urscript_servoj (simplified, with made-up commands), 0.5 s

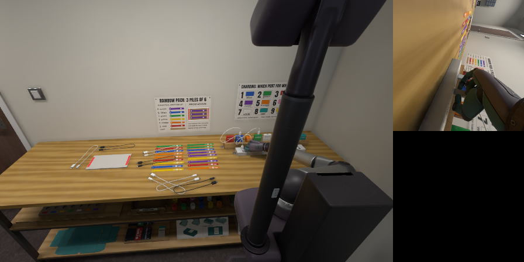R joints 65 104 75 81 -23 25 -155, 682 -58 43, 87 11 -49, -7 99 9, 4, tips 16 33 106, 19 61 109, 7 45 63, -10 43 55, -22 42 51. Torso joints 721. Base. Camera -368 342 823, 85 -2 -52, -2 -100 0
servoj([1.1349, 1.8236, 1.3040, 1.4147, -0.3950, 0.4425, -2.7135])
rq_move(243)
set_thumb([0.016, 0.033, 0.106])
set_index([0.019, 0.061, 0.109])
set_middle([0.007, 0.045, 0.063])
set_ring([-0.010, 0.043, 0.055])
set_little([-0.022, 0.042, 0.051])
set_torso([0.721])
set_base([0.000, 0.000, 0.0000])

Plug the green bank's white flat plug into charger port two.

servoj([1.1256, 1.7745, 1.2753, 1.4418, -0.4139, 0.4005, -2.6918])
rq_move(255)
set_thumb([0.019, 0.049, 0.097])
set_index([0.021, 0.043, 0.098])
set_middle([0.007, 0.045, 0.062])
set_ring([-0.010, 0.044, 0.055])
set_little([-0.021, 0.041, 0.051])
set_base([0.000, 0.000, -0.0001])
